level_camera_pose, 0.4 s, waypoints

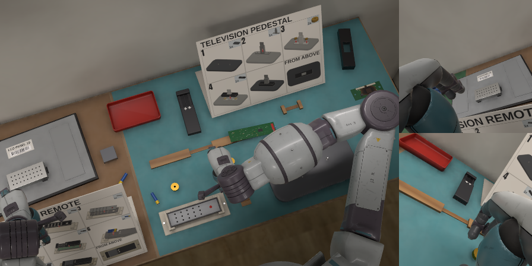R 8 1683 567, 0 100 -1, -22 1 98, 27, tips 24 25 134, 25 91 135, 9 54 92. L -488 1421 362, 0 100 0, 61 0 -79, 119, tips 21 14 152, 30 -130 154, 6 -130 154. Base. Camera 1757, -3 92 39, 100 3 0
R502921392500600499478501598027t500500500i500500500m500500500 L378855340500600500561500421119t500500500i500500500m500500500 B500500500

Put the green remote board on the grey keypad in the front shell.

R525921424500600500490500600027
